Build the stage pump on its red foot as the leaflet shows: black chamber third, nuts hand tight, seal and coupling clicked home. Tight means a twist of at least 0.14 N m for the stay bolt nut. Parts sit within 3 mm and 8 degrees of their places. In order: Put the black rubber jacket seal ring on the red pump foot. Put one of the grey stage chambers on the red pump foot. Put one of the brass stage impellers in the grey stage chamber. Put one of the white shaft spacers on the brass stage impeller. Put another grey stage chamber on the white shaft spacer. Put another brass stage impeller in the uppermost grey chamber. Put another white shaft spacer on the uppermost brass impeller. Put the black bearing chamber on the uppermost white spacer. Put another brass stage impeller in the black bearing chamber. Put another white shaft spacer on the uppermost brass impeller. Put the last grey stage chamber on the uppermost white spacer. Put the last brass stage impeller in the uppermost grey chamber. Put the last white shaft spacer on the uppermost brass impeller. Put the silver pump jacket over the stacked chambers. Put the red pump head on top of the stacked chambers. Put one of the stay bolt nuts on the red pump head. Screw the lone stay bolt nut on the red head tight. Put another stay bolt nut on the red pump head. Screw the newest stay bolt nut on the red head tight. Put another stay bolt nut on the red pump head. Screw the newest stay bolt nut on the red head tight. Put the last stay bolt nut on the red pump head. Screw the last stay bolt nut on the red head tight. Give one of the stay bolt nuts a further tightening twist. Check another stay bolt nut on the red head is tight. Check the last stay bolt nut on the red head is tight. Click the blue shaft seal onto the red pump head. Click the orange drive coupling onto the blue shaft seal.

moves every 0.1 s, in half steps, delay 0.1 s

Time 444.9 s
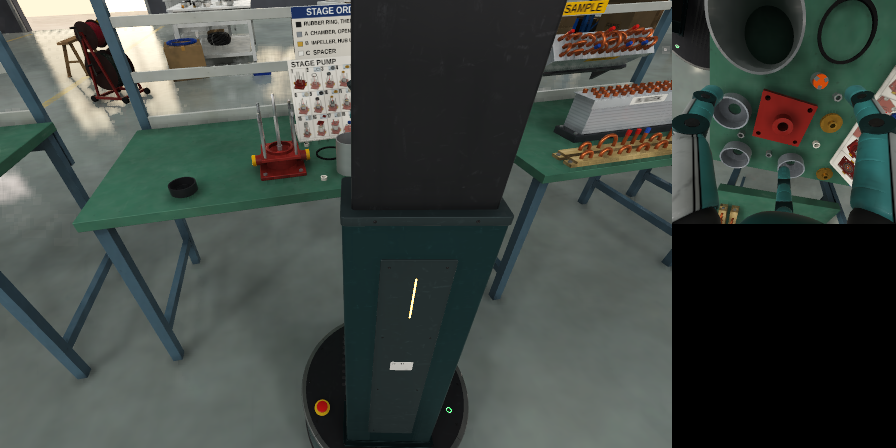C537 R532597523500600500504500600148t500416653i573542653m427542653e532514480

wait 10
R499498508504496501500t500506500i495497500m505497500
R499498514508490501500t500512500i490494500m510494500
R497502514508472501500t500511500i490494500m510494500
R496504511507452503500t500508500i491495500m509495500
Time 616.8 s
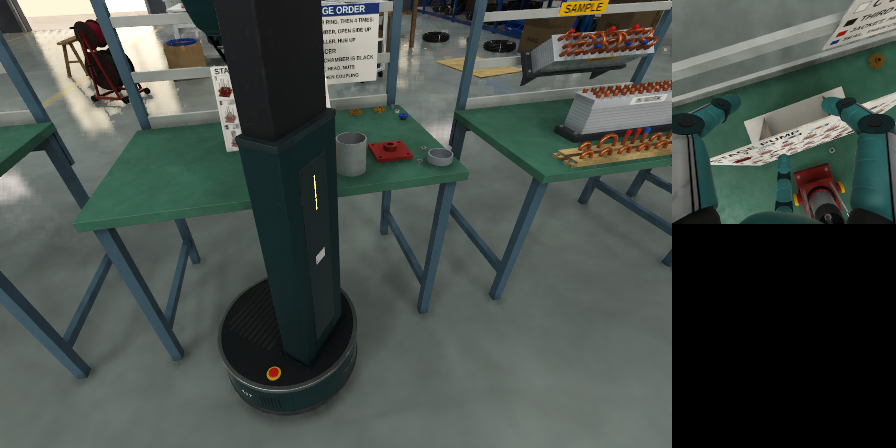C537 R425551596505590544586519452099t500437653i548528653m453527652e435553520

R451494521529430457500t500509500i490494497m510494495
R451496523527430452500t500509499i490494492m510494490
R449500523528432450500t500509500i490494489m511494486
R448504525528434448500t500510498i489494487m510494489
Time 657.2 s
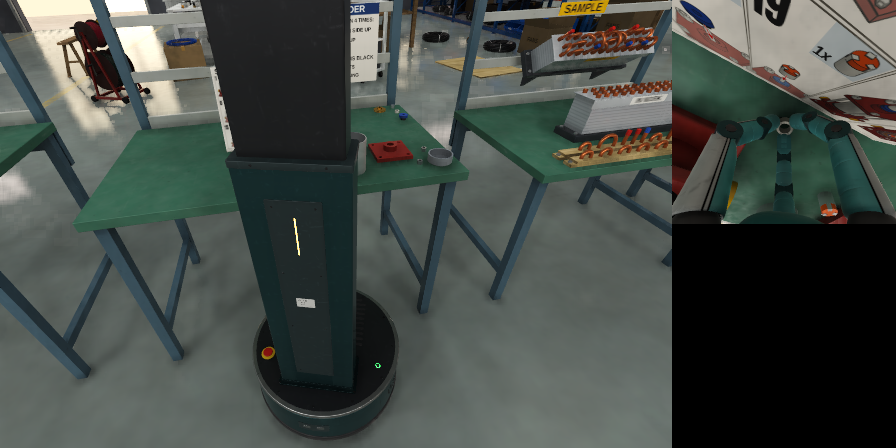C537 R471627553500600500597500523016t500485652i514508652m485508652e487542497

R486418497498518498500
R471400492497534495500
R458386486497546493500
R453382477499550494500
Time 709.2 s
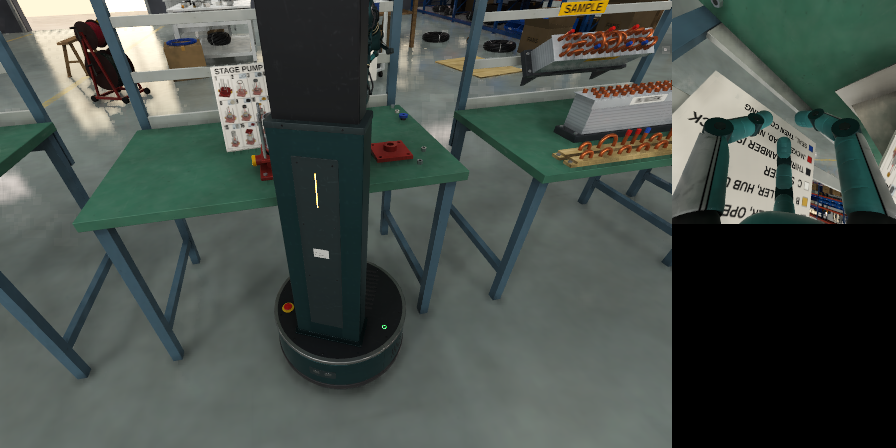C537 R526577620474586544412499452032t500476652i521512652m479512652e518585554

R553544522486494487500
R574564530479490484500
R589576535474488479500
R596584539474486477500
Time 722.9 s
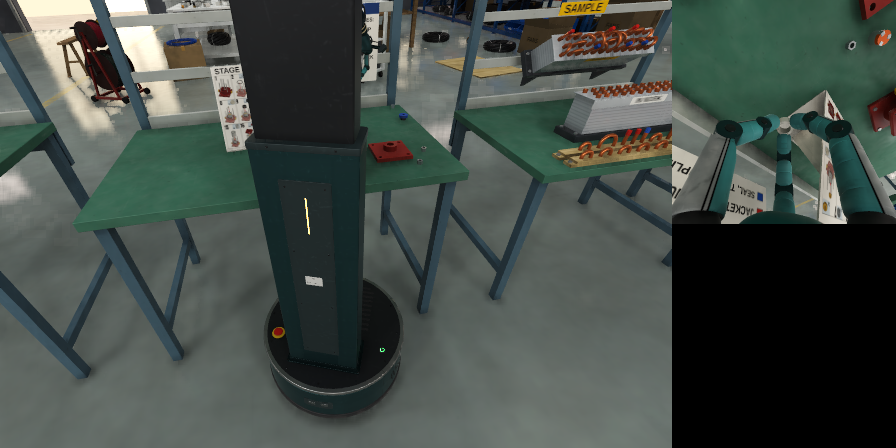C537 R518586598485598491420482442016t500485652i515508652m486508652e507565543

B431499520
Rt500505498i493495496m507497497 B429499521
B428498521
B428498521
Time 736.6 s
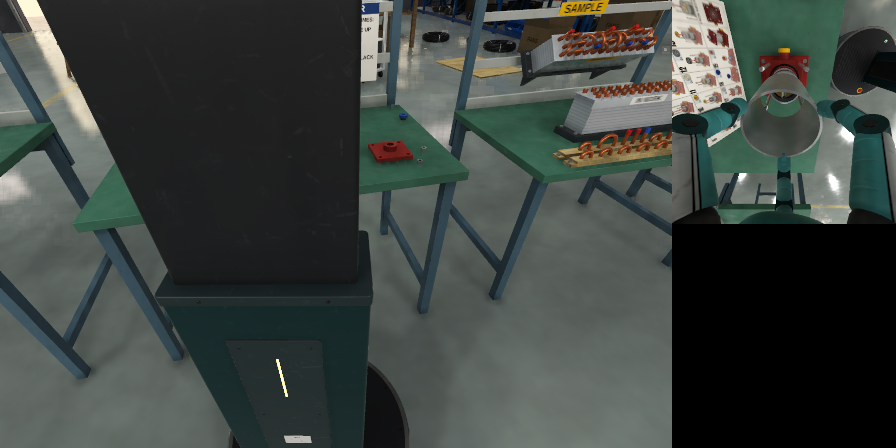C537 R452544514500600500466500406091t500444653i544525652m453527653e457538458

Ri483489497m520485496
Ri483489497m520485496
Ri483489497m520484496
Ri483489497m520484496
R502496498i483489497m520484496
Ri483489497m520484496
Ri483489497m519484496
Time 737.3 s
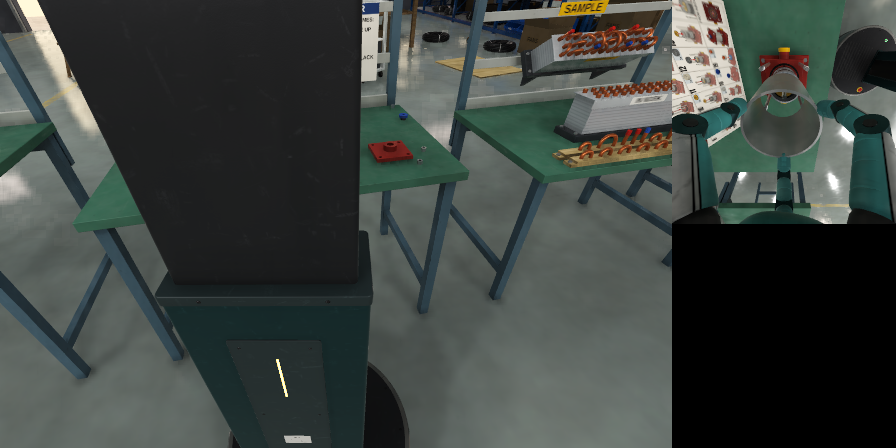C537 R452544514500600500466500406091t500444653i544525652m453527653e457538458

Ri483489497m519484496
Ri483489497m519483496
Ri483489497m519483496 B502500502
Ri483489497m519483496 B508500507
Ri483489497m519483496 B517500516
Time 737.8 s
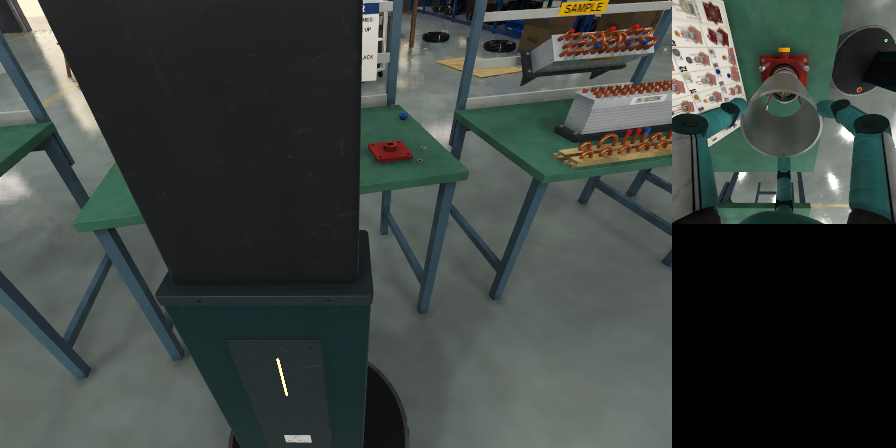C537 R451544514500600500467500406091t500444653i544525652m453527653e457538458

Ri483489497m519483496 B527501525
R497502506i483489497m519483496 B536501533
Ri483489497m519483496 B544502539
R496500501i484489497m519483496 B551502546
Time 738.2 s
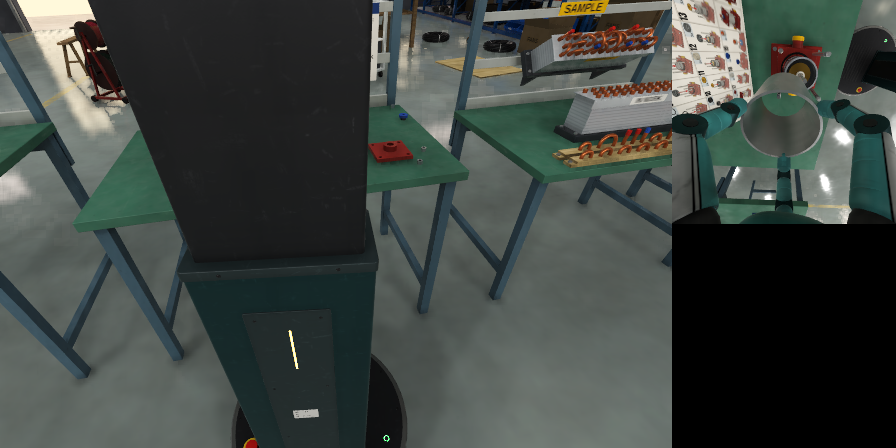C537 R439544524500600500474500403091t500444653i544525652m453527653e450538467

Ri484490497m519482496 B558503552
Ri484490497m519482496 B563503556
R498498502i484490497m519482496 B567504560
Rt499517498i484490497m519482496 B569504563
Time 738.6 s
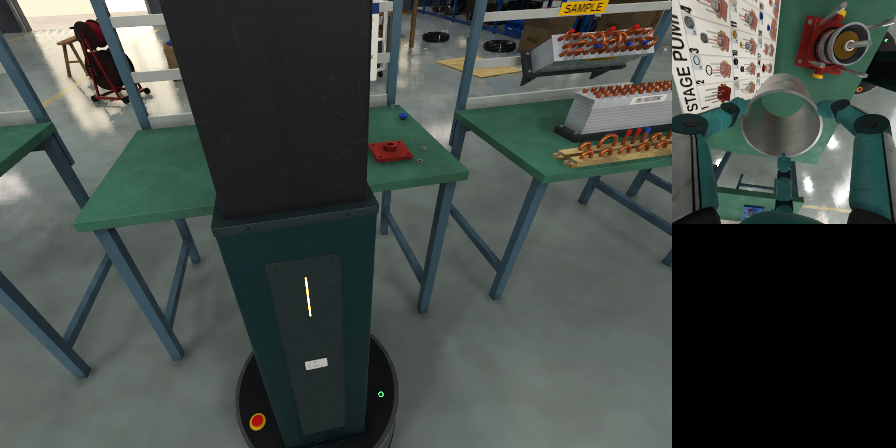C537 R412544540499600500489500401091t500444653i544525652m453527653e433538485

Ri484490497m519482496 B571504564
Ri484490497m519482496 B571504563
R498496498i484490498m519482496 B571504563
Ri485490498m519482496 B569504562
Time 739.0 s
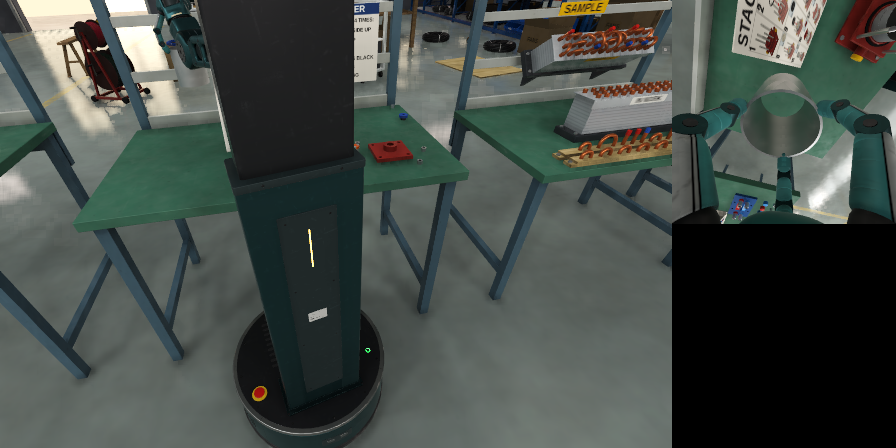C537 R376544554500600500509500400091t500444653i544525652m453527653e408538503

Ri485490498m519482496 B565504559
Ri485490498m519481496 B560504555
Ri485490498m519481496 B555503548
Ri485490498m519481496 B548502541
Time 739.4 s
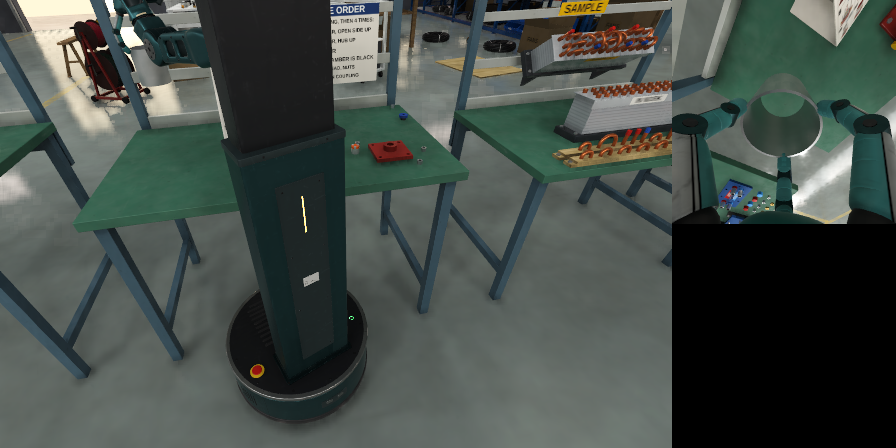C537 R342544561500600500526500403091t500444652i544525653m453527653e381538516

Rt499516498i485490497m519481496 B540502535
R504496499t499516498i485490497m519481495 B532502529
Rt499517498i485490497m519481495 B523501520
R507494497i485490497m518481496 B514501510
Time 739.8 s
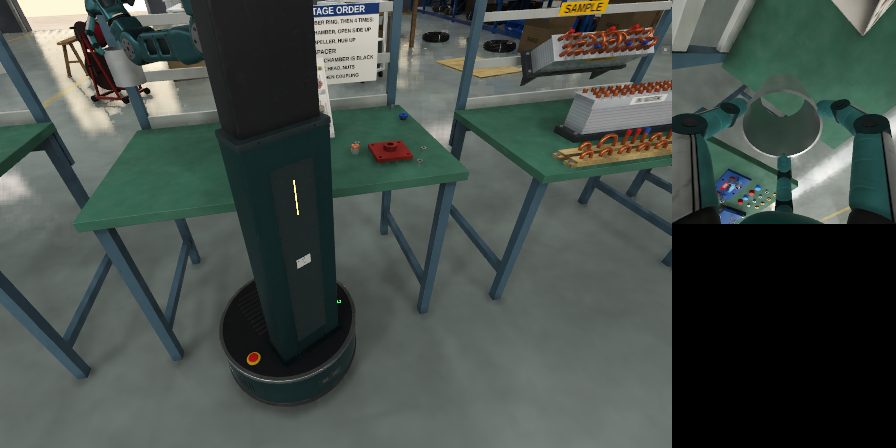C537 R321545562500600500535500406091t500444652i544525653m453527652e364538522

Ri485490497m517482496
Rt499516498i486490497m517482496
Ri486491497m518481496
Rt499517499i486491498m518481496
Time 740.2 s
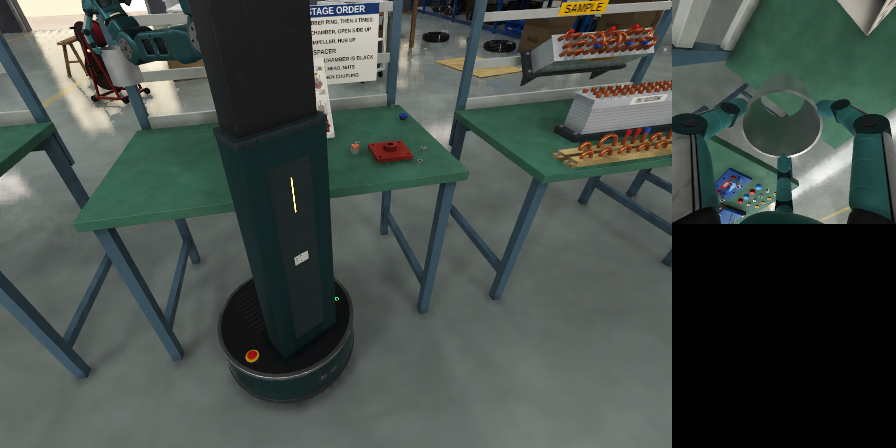C537 R320544563500600500536500407091t500444652i544525652m453527652e361538524

Rt499517499i486491498m518481496
Rt499517499i486491498m518481496
Rt499517498i486491498m518481496
Rt499517498i486491498m518481496
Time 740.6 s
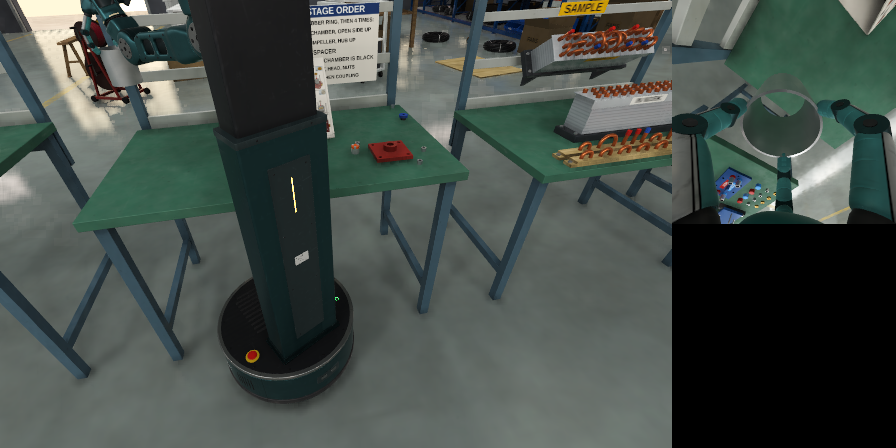C537 R320544562500600500536500407091t500444652i544526652m453527652e361538523

Rt499517498i486491498m518481496
Rt499516499i486491498m518481496
R500500500t499515499i488492498m518486497 B500500500
R498508500t500507500i494496500m507492500
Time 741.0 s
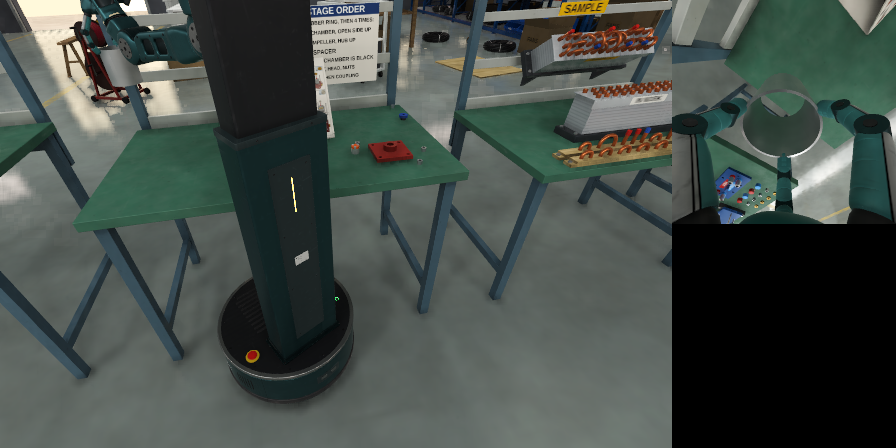C537 R320544562500600500536500407091t500444652i544526652m453527652e361538523

R494520501500498500500t500499500i501500500m499500500
R483546503500496500500
R472574507500494500500t500499500i501501500m499501500
R464598507500494500500t500497500i505503500m497502500
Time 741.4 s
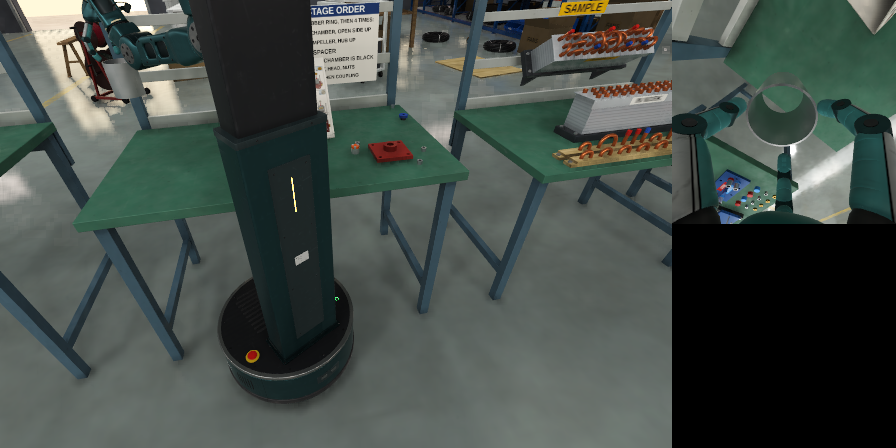C537 R317551563500600500538500408093t500443652i545526653m452528653e361541523

R462610509500494500500t500491500i511506500m492505500
R460616509500492500500t500491500i511506500m491505500
R462614509502492500500t500495500
R466610508502492500500
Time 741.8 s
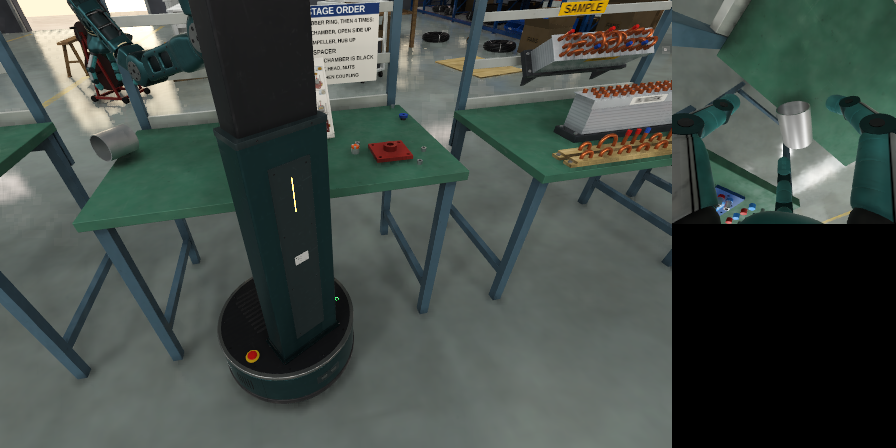C537 R309574565500600499543499410113t500434653i555532653m444532653e363552520

R472602507500494502500
R481578504500496502500
R491552502
R496526501502498502500
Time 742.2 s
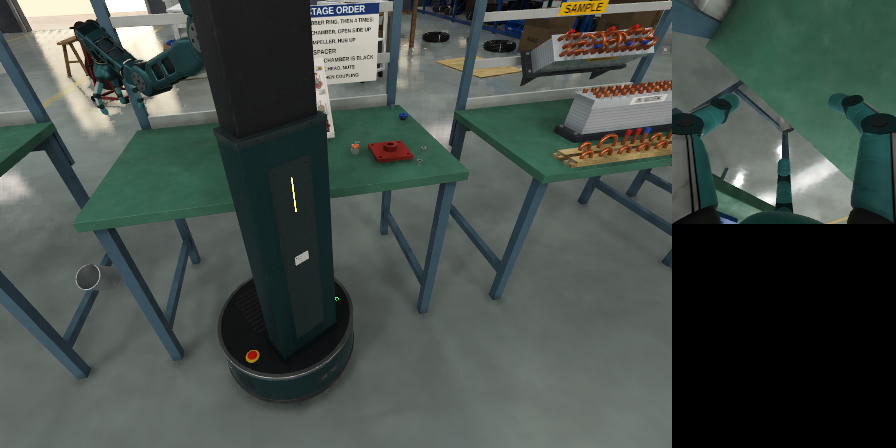C537 R304594566500600499546499411116t500434653i557533653m443533653e364559518

hold
hold
hold
hold
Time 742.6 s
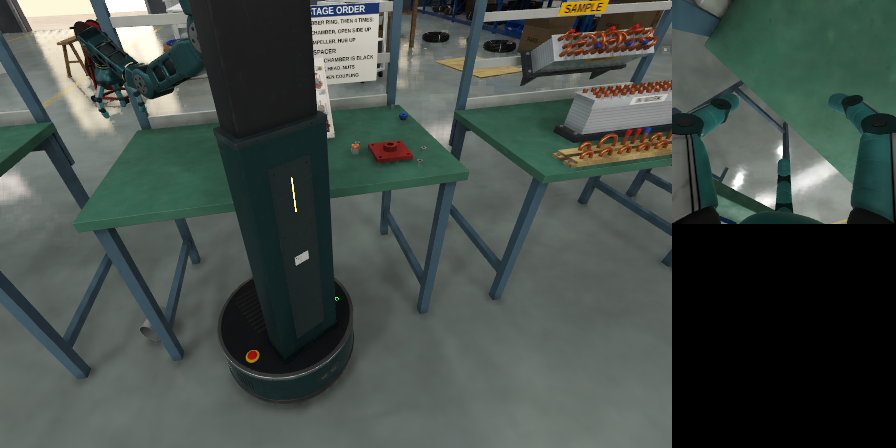C537 R304596566500600500547500412116t500434653i557533653m443533653e365560518

hold
hold
hold
hold
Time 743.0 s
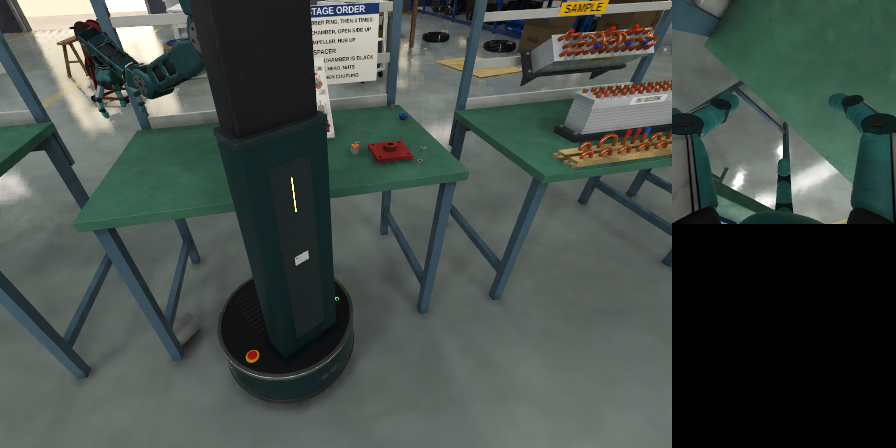C537 R304596566500600500547500412116t500434653i557533653m443533653e365561518

hold
hold
hold
hold
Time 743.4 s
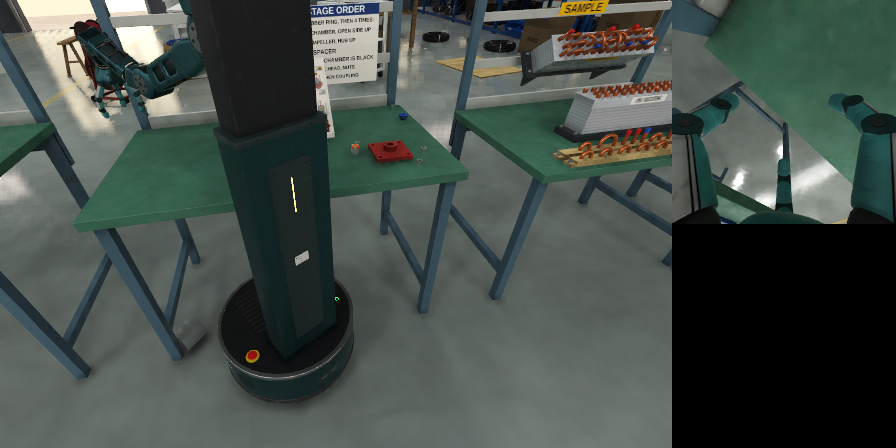C537 R304596566500600500547500412116t500434653i557533653m443533653e365561518

hold
hold
hold
hold
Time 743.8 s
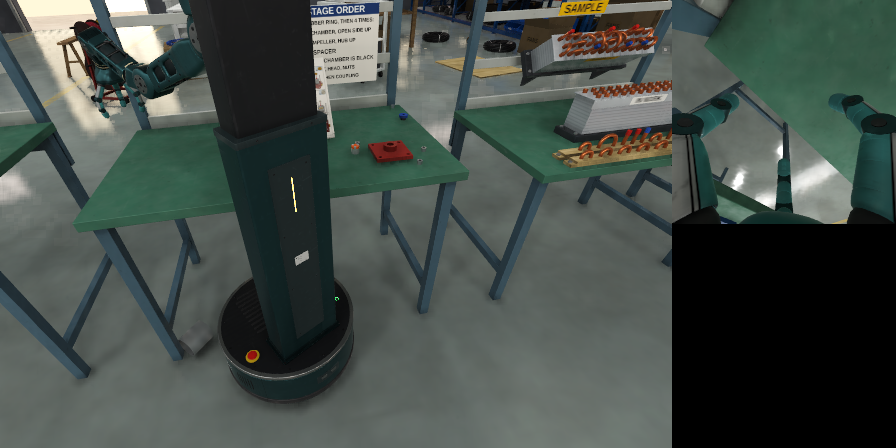C537 R304596566500600500547500412116t500434653i557533653m443533653e365561518

hold
hold
hold
hold
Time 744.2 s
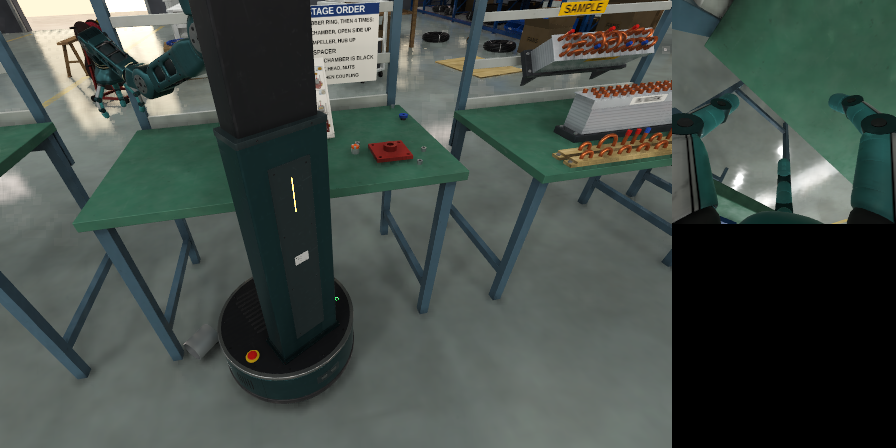C537 R304596566500600500547500412116t500434653i557533653m443533653e365561518

hold
hold
hold
hold
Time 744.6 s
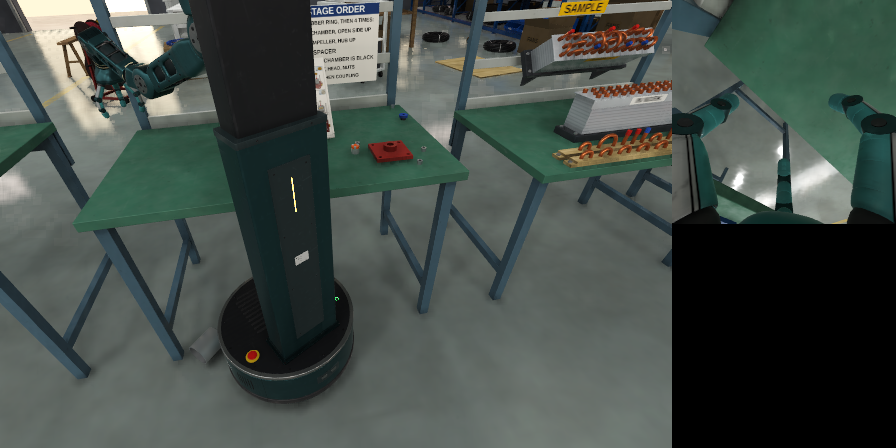C537 R304596566500600500547500412116t500434653i557533653m443533653e365561518

hold
hold
hold
hold
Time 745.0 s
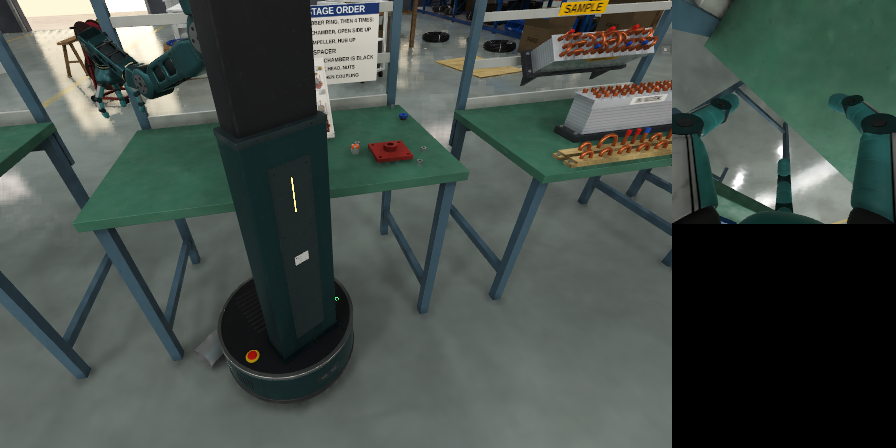C537 R304596566500600500547500412116t500434653i557533653m443533653e365561518

R496496487500508500500
R494492468500516500500
R486494434500530500500
R480502403500546500500
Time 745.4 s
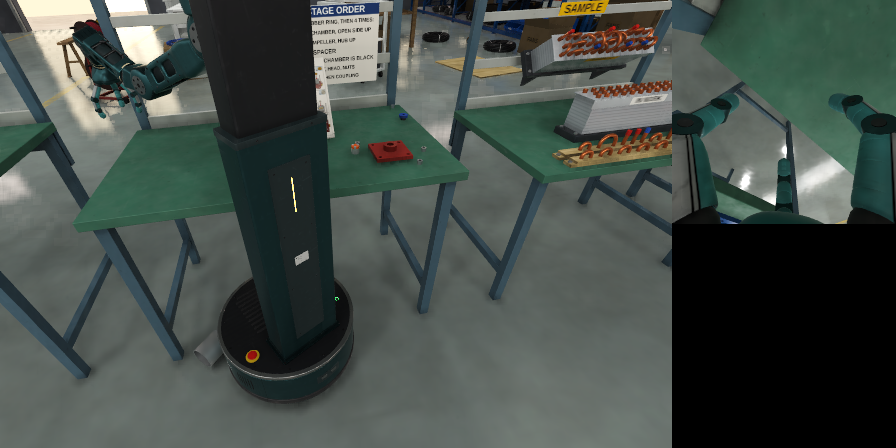C537 R303595562499600500540500408116t500434653i557533653m443533653e364561516

R477504384500554500500
R479504386500552498500
R486504414500538498500
R492502446500524498500
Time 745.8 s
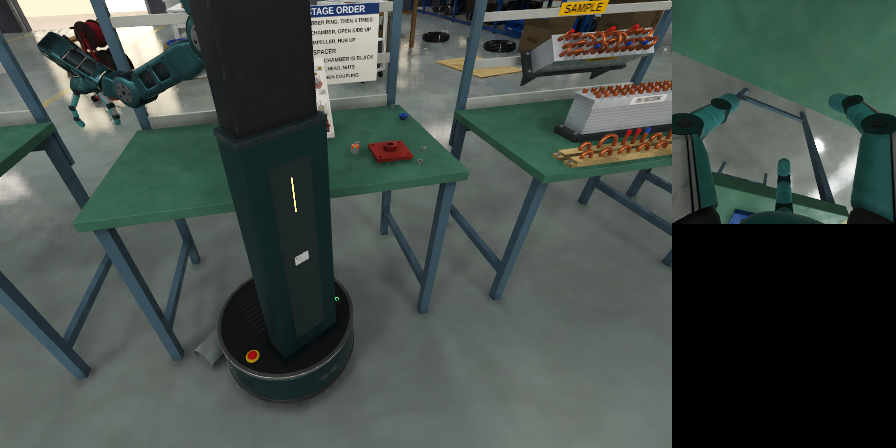C537 R298596539499600500504500400116t500434653i557533653m443533653e358562503

R497500475498512500500
R497500493498504500500
hold
hold
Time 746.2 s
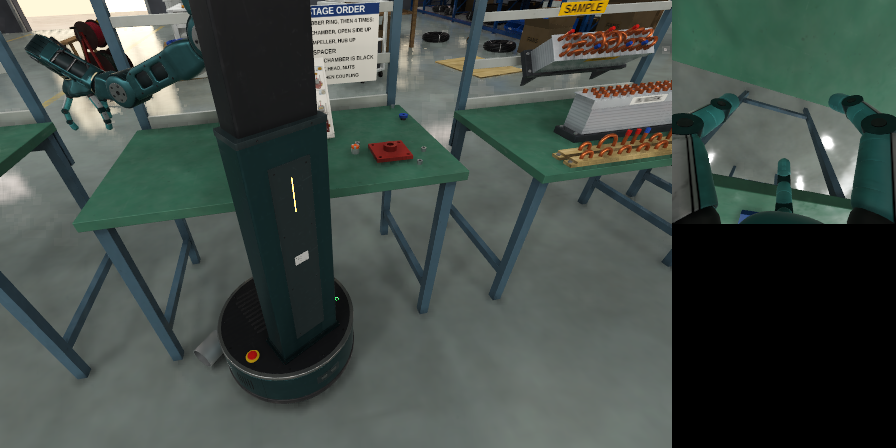C537 R297596534500600500496500400116t500434653i557533653m443533653e356560499

hold
hold
B498500500
B490500500
B479500500
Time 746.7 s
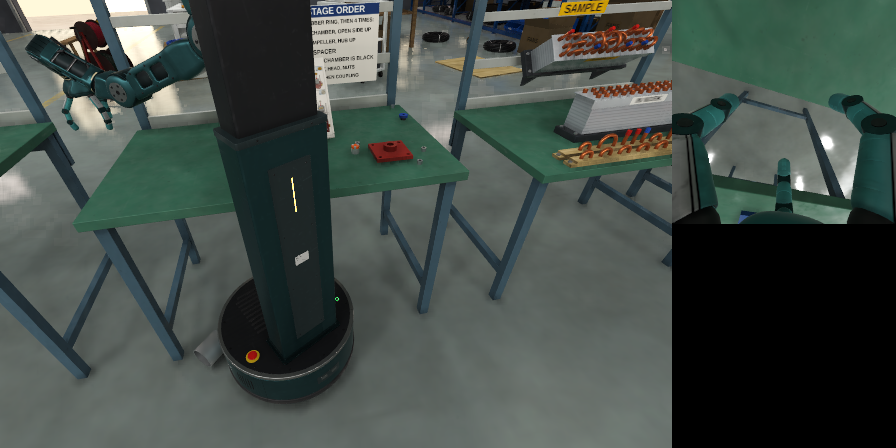C537 R297596534500600500496500400116t500434653i557533653m443533653e356560499

R505496495 B469500501
B459500502
B450500502
B442500502
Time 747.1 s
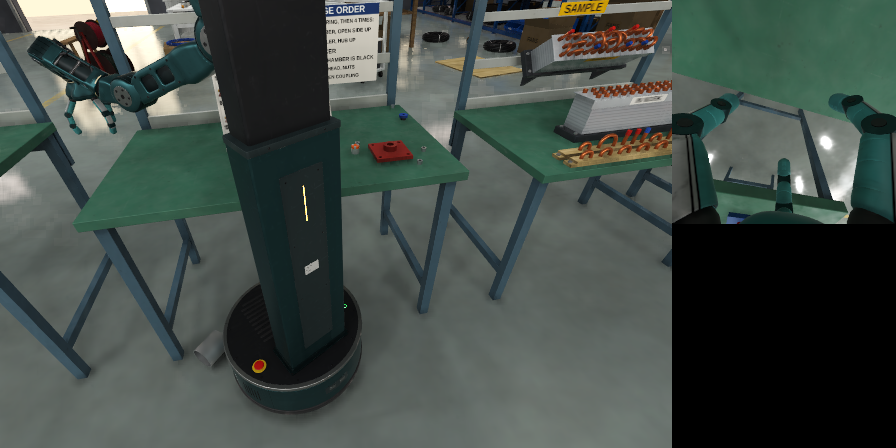C537 R306596523500600500496500400116t500434653i557533653m443533653e364560490

B437500502
B433500501
B431500501
B431500500
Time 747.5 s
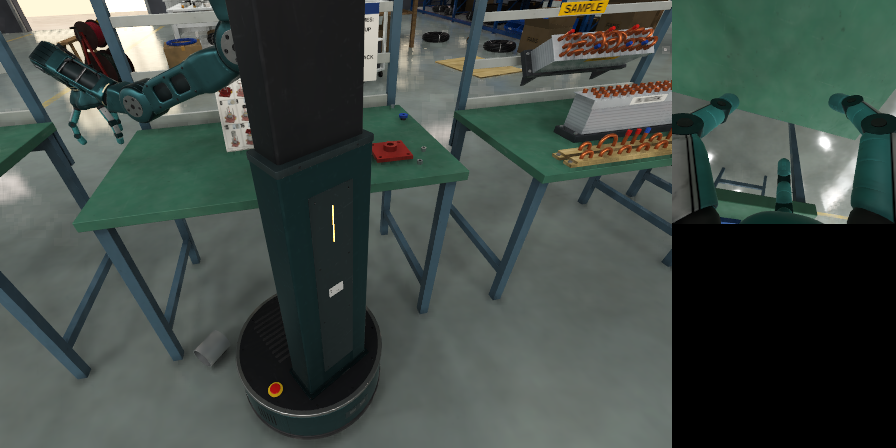C537 R323596501500600500496500400116t500434653i557533653m443533653e380560469

B433500500
B436500500
B442500500
B448500500
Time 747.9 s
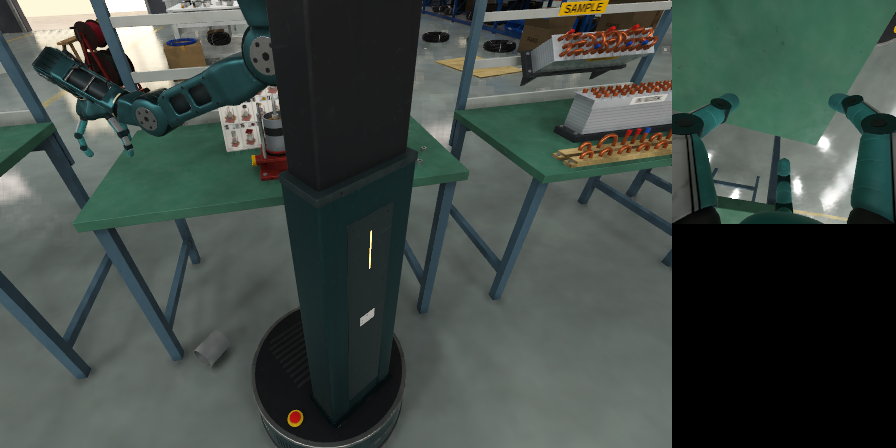C537 R341596479500600500496500400116t500434653i557533653m443533653e398560447

B456500500
B465500500
B476500500
B487500500
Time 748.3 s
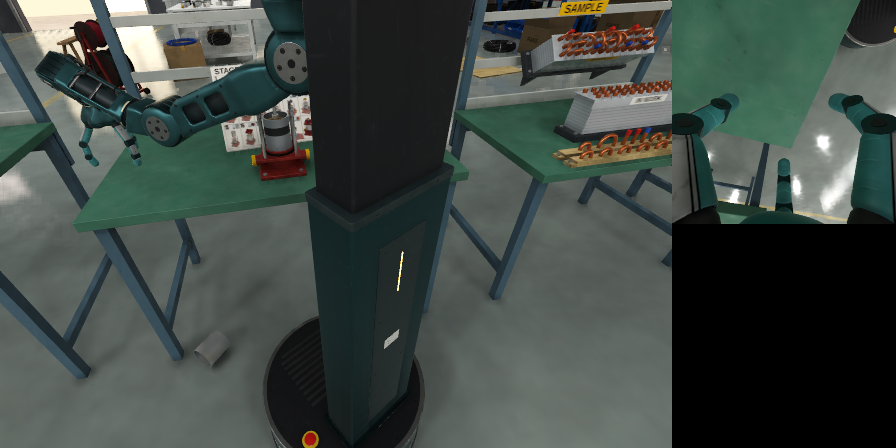C537 R352595466500600500496500400116t500434653i557533653m443533653e410560432

hold
hold
hold
hold
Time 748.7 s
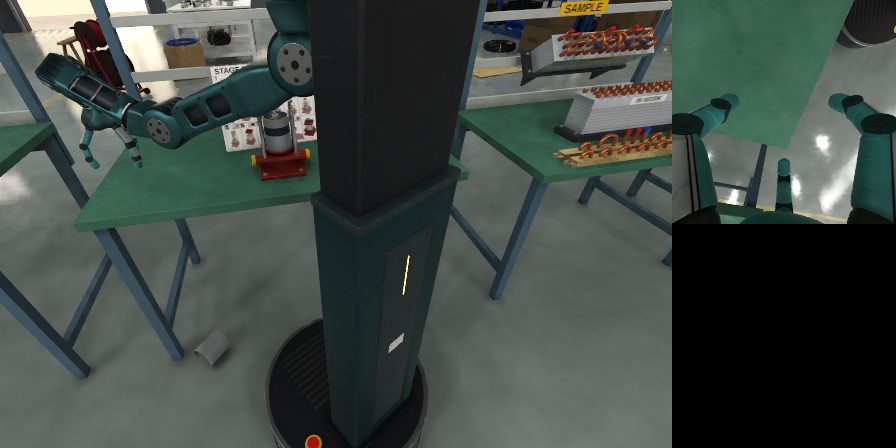C537 R353596464500600500497500400116t500434653i557533653m443533653e412560429

hold
hold
hold
hold
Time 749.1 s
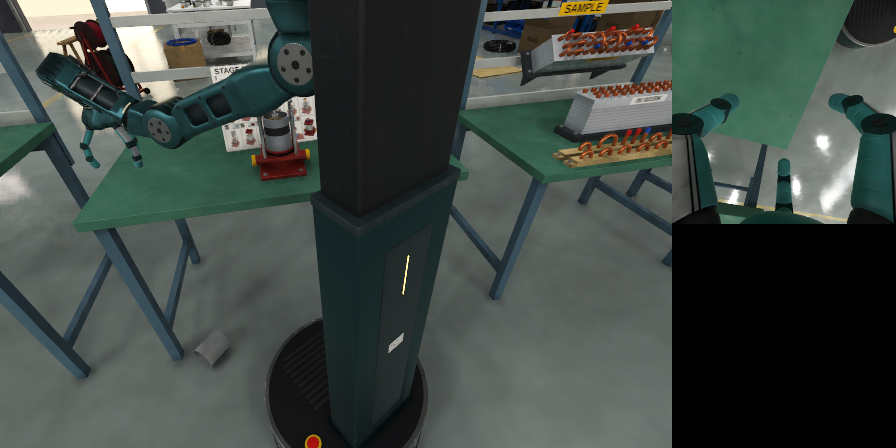C537 R353596464500600500496500400116t500434653i557533653m443533653e412560429

B500500502
B500500507
B501500514
B501500522
